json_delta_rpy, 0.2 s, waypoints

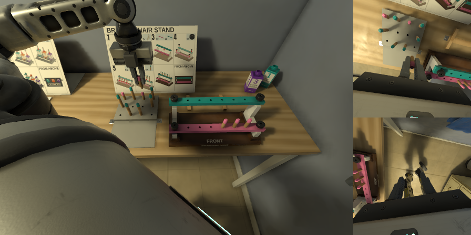R 326 -203 232, 0 0 -100, -47 -88 0, 42. L 334 382 196, 0 1 -100, 62 -78 0, 12. Base. Head 37 53. Camera 99 45 490, 49 37 -79, 60 -80 0

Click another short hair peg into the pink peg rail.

{"right": {"position": {"x": 0.1, "y": 0.0, "z": 0.0}}, "left": {"position": {"x": 11.7, "y": -53.7, "z": 10.0}, "rotation": {"roll": -0.2, "pitch": 0.1, "yaw": 0.0}, "grip": 0.00}, "base": {"forward": 0.0, "left": 0.1, "turn_left": 0.0}}
